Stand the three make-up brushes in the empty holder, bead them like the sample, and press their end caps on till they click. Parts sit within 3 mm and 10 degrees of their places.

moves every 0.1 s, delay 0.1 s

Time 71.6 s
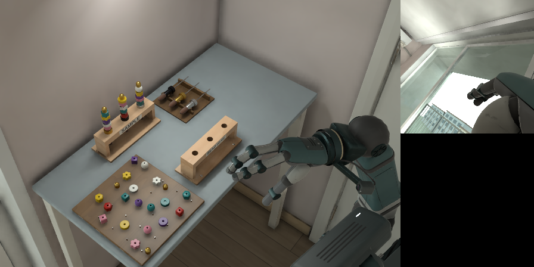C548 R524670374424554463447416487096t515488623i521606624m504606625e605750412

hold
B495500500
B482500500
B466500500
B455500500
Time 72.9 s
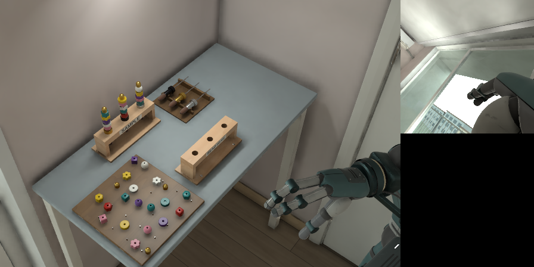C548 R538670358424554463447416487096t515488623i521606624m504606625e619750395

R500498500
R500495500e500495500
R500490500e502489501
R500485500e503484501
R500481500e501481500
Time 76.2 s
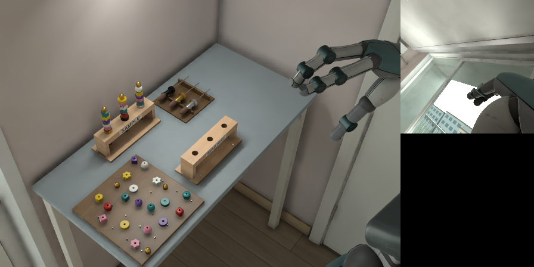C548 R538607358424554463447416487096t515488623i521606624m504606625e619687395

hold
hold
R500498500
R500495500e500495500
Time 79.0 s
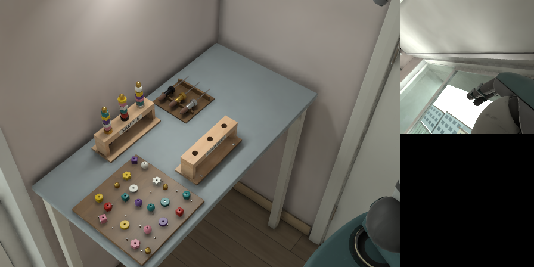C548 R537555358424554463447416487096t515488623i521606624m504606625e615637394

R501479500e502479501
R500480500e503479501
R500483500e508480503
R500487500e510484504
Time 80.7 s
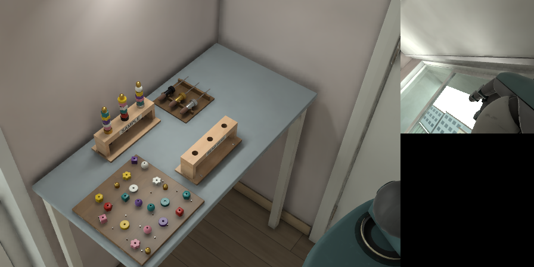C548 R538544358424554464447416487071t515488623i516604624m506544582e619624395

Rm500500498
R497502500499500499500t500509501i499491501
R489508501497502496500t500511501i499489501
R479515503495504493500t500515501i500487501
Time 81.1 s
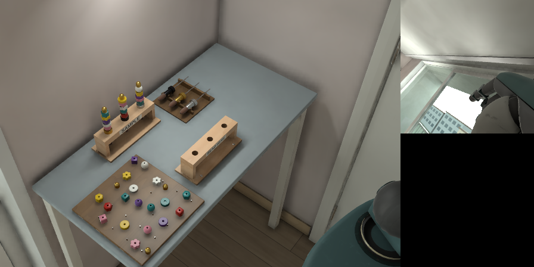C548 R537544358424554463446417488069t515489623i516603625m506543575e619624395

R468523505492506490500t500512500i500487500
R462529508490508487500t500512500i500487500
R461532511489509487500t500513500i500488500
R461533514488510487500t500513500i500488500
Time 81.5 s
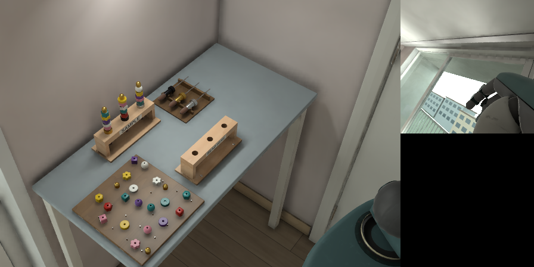C548 R526553359429560463435424501044t515506624i515586625m506543575e619624394

R463534516488510488500t500511500i500488500
R464534518488510488500t500509500i500495500
R467534521488511489500t500507500i500495500
R469534523488511489500t500504499i500493499m500500499
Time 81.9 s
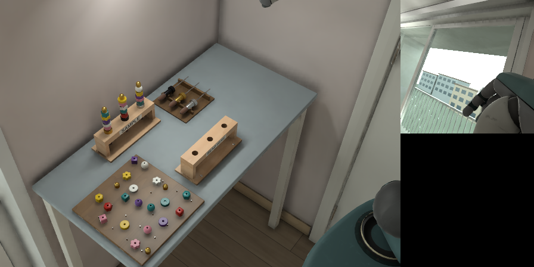C548 R510567365436566461424439523023t515520624i515573625m506543575e618623391

R471535524488511490500t500501500i500498500
R472535525488512490500t501509498i501491498
R473535527488512490500t500500501i500501500
R475535528488512491500t501507499i501493499
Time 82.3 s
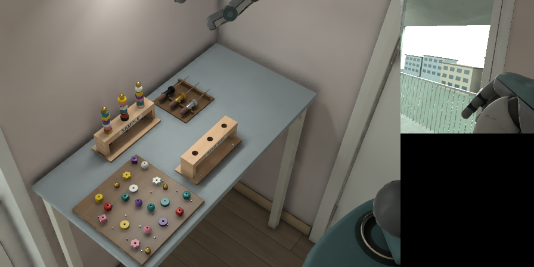C548 R499580373439568459421455542018t515523624i515569625m506543574e616623390

R477536529488513492500t499497501i499504501m500500501
R480536530487513492500
R481536532487513492500
R482536532488513492500
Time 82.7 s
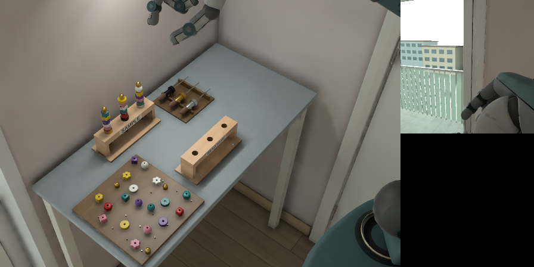C548 R488597385441568457427477564014t515526624i515568625m506543574e614623388

R484535533488513492500
R487535533488514493500
R489535534488514493500
R490535534488514494500
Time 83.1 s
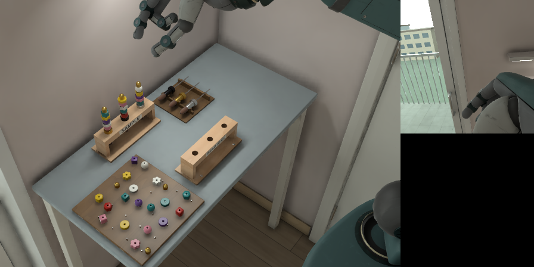C548 R481612397440567456439498579016t515525625i515569625m506543575e610622388

R491535534488514494500
R493535534489514494500
R495534535489515494500
R496534535488515495500
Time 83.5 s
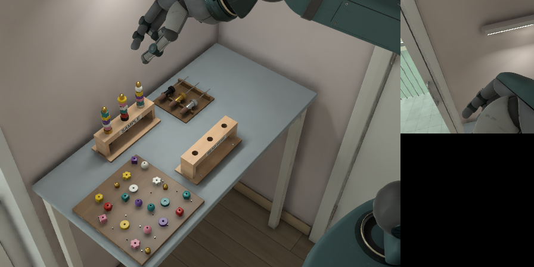C548 R477627410437564457457517589016t515525625i515569625m506543575e606622388

R497534535489515495500
R499534535489515495500
R500534534489516495500
R501533534489516495500
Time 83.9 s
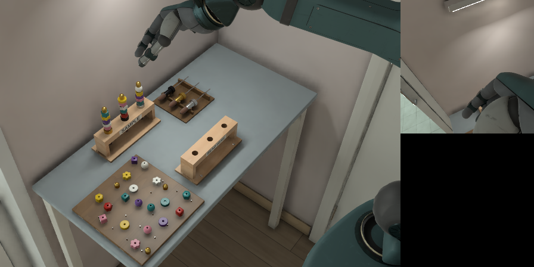C548 R475641424432562461479534591016t515525625i515569625m506543575e601622390

R503533534489516495500
R504533534490516496500
R505532534490516496500
R506532533490516496500
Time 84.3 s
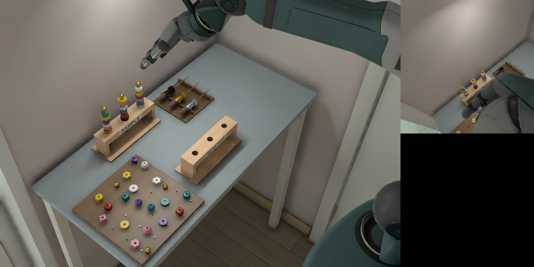C548 R475655438428561467502550587016t515525625i515569625m506543575e595622392

R506532533490516496500
R507532533490516496500
R508532533490517496500
R509531532490517496500
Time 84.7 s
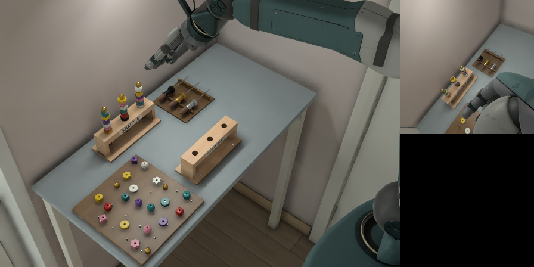C548 R477666449425561474522560577016t515525625i515569625m506543575e589623396

R510531531491517496500
R510531531491517496500
R510531531491517496500
R510531531492517496500
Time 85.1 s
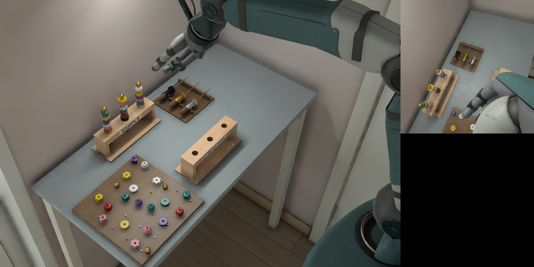C548 R481681464423563485545568558017t515525625i515569625m506543575e583625402

R511531531492517496500
R511531530492517496500
R511531530492517496500
R511531530492518496500
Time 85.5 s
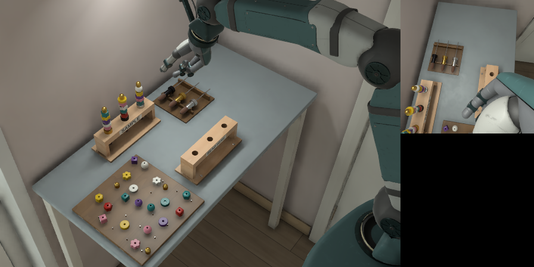C548 R485694477425566496560571536017t515525625i515569625m506543575e576629410

R512532529492518496500
R512532528492518496500
R511533528493517495500
R510534528493517495500
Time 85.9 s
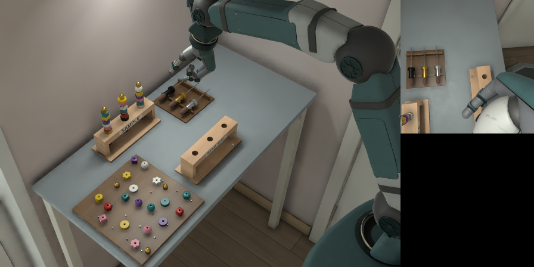C548 R489708489430571507571570511017t515525625i515569625m506543575e570635419

R510535528493518495500
R510535527493518495500
R510536527493518495500
R510538526494517495500
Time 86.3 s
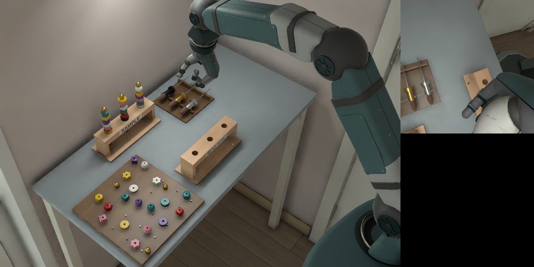C548 R494723501438577516575564485017t515525625i515569625m506543575e563644430

R509540526494517494500
R508541524494517494500
R508543523494518493500
R508542520495516494500
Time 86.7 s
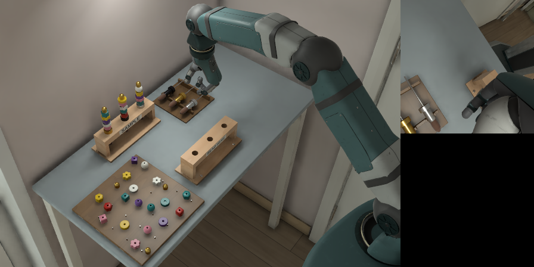C548 R498739512450584523574555461017t515525625i515569625m506543575e557659442

R506535515496512495500
R503524509497508496500
R502511503
R500503501
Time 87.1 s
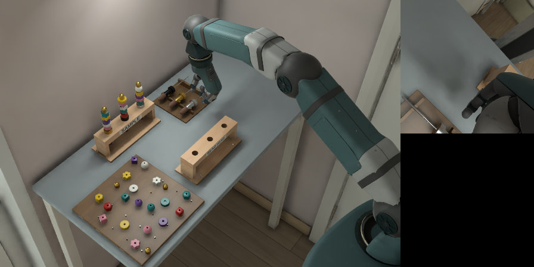C548 R501754519461589525569546444017t515525625i515569625m506543575e553675450

R500499500
hold
R499501501500501500500
R499505504
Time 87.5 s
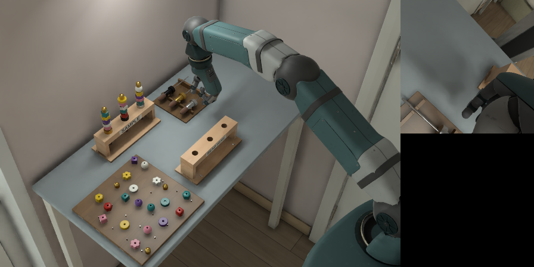C548 R501755519462589525569546443017t515525625i515569625m506543575e553676451

R498509506
R498511507
R497511507
R495512506
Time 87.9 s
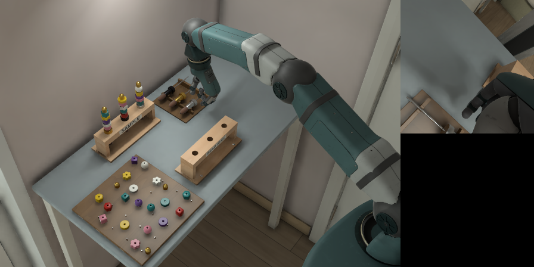C548 R500758521462589526568545443017t515525625i515569625m506543575e552681452

R494514505
R494514504
R495511503
R497506502
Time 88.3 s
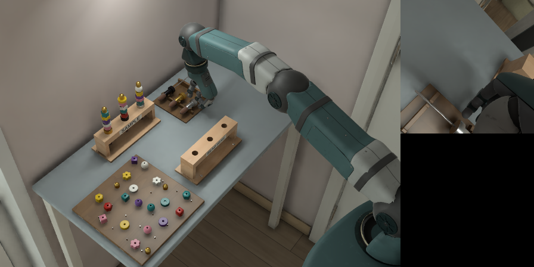C548 R498764523463589525568545443017t515525625i515569625m506543575e551690454

hold
hold
Rt500506500i500496500
hold
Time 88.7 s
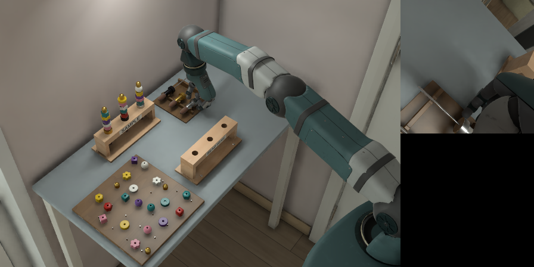C548 R497765524462589526568545443016t515525625i515569625m506543575e550693455

Rt500506500i500495500
Rt500505500i500495500
Rt500501500i500499500
Rt501506498i501495498m500500499
Rt501511497i502490497m500500497
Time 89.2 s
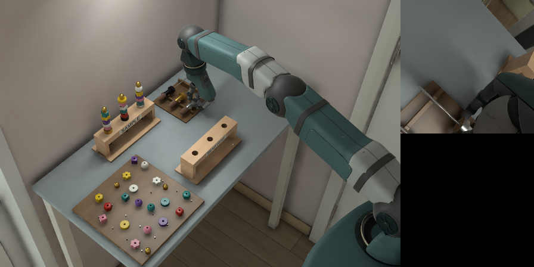C548 R498765524462589526568545443010t515530625i515566626m506543575e550693455

Rt501513496i502487496
Rm500500497
Rt501513496m500500497
Rm500500497
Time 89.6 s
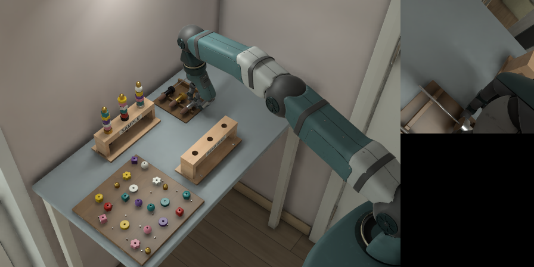C548 R497765524462589526568545443008t515531624i516564625m506543571e550693455

Rm500500497
hold
R500496500m500500497
R500486500
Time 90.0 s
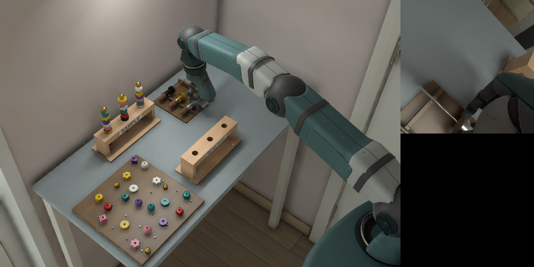C548 R497765524462589526568545443007t515531624i516564625m506543568e550693455

R501476499501499501500
R502469498503497503500m500500497
R504470495505495505500
R506479492508492507500
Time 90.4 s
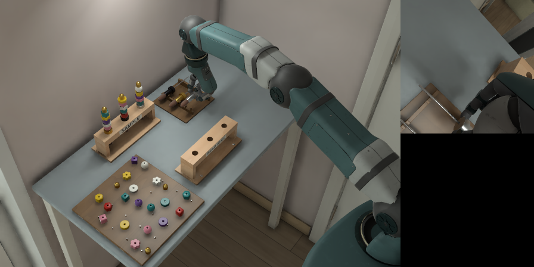C548 R498755523459587527569549446007t515531624i516564625m506544565e552685453

R507489490510489509500m500501499
R508494489511488509500
R508495489512489509500
R508496489512489508500
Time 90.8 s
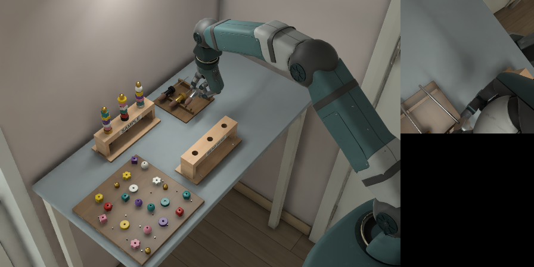C548 R500750519444577532568564465008t515532624i516564625m506544563e558662445

R508496489512489507500
R508496490513489507500
R508495490514489507500
R508495490514489506500
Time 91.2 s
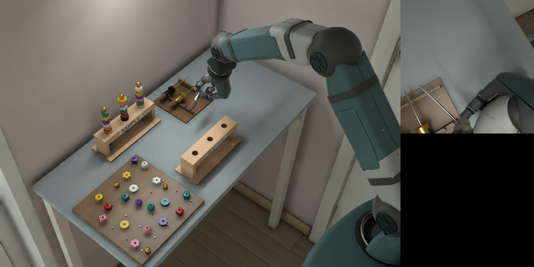C548 R503748515431563535564576489008t515532624i516564625m506544563e565649438

R507495490514489505500
R507495491514490505500
R507495490515490505500
R507495490515490504500
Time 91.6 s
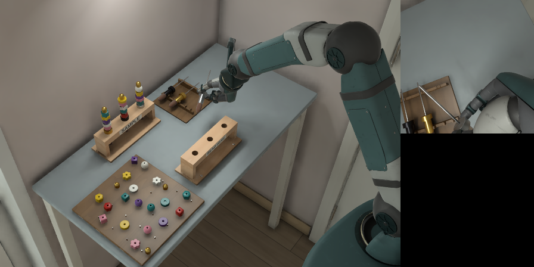C548 R505745511421550535558580515008t515532624i516564625m506544563e570641431

R507495491515491504500
R507495491516491503500
R507496491516491503500
R506495491517492503500
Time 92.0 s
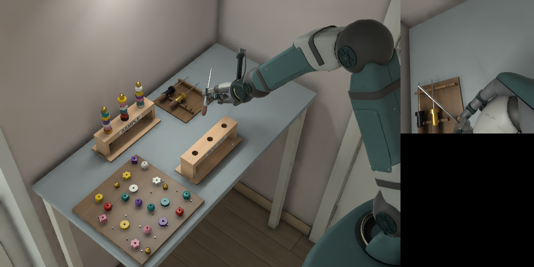C548 R508742507414538534550577540008t515532624i516564625m506544563e573637427

R506495490517492502500
R506495490517493502500
R506495491517493502500
R506495491518494501500
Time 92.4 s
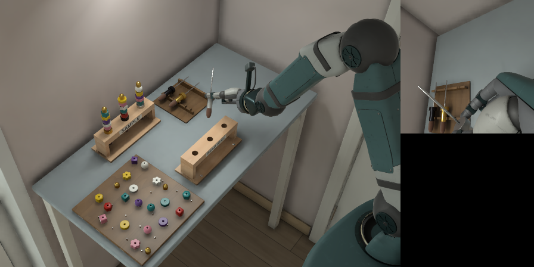C548 R510740503409527532542566563008t515532624i516564625m506544563e575636426

R506495491518494501500
R505494490518495501500
R505495490518495501500
R505496490518496500500
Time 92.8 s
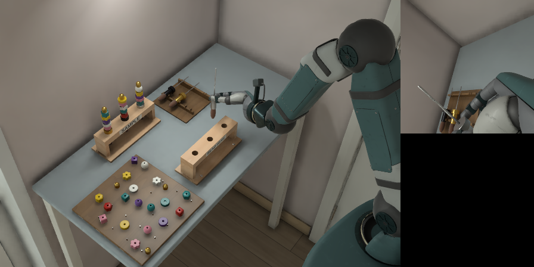C548 R513737499406518530535547581008t515532624i516564625m506544563e574637428

R506497491518496500500
R506498490519497500500
R505498490519497500500
R505499491518498500500
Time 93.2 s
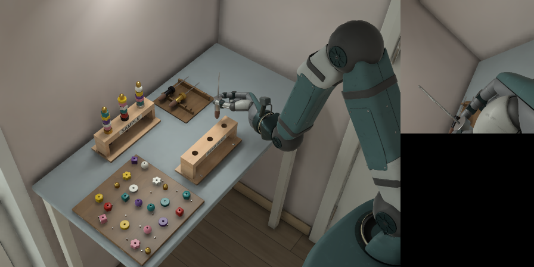C548 R515736495405512529531527591008t515532624i516564625m506544563e571641432

R505499491517499500500
R504499493514499500500
R502500495509500500500
R501500497504500500500
